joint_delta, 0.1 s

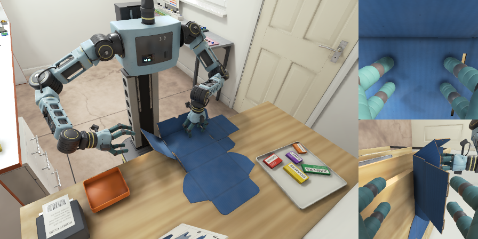R joints -1 70 -12 94 134 -78 -97, 393 -282 881, 0 90 -44, 0 44 90, 76, tips 18 -46 131, 19 46 131, -19 46 131, -19 -46 131. L joints 44 22 -61 101 49 -103 -28, 421 58 797, 1 0 -100, 0 100 0, 60, tips 19 39 131, 19 -38 131, -19 -39 131, -19 37 131. Torso joints 660. Base. Camera 982 -432 1513, -62 43 -66, 53 85 5

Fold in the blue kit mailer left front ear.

R670516445616375515724509t500496500i500505500m500505500r500496500 L496501496494496508498499t501500500i500501500m500499500r500504501 B500500500
